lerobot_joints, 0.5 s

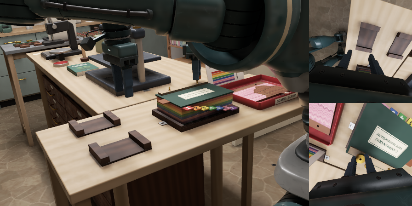R joints 91 37 -102 92 -90 79 -157, 498 -174 116, 1 -1 -100, -53 85 -1, 25. L joints 107 53 -107 119 -82 82 -36, 393 208 185, 0 0 -100, 99 -16 0, 50. Torso joints 443. Base. Camera -252 615 423, 74 -58 -35, -64 -77 -8
{"right_j1.pos": 91.3, "right_j2.pos": 37.2, "right_j3.pos": -101.7, "right_j4.pos": 91.9, "right_j5.pos": -90.0, "right_j6.pos": 79.2, "right_j7.pos": -157.1, "right_grip.pos": 23, "left_j1.pos": 107.1, "left_j2.pos": 53.3, "left_j3.pos": -107.4, "left_j4.pos": 118.9, "left_j5.pos": -82.5, "left_j6.pos": 82.1, "left_j7.pos": -35.8, "left_grip.pos": 46, "t1.pos": 443.5, "forward.pos": 0.0, "left.pos": 0.0, "turn_left.pos": 0.0}

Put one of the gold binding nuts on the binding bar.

{"right_j1.pos": 90.2, "right_j2.pos": 37.0, "right_j3.pos": -102.1, "right_j4.pos": 91.5, "right_j5.pos": -90.9, "right_j6.pos": 78.1, "right_j7.pos": -157.1, "right_grip.pos": 14, "left_j1.pos": 107.1, "left_j2.pos": 53.3, "left_j3.pos": -107.4, "left_j4.pos": 118.9, "left_j5.pos": -82.5, "left_j6.pos": 82.1, "left_j7.pos": -35.8, "left_grip.pos": 46, "t1.pos": 443.5, "forward.pos": -0.1, "left.pos": 0.2, "turn_left.pos": 0.0}
